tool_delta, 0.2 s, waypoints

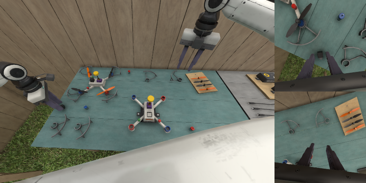R 250 314 395, 1 100 0, 91 0 -41, 44. L -457 480 255, 0 100 0, 55 0 -84, 42. Base. Camera 515, 0 80 60, 100 0 0

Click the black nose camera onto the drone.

R500500500 L500500512 B500500500
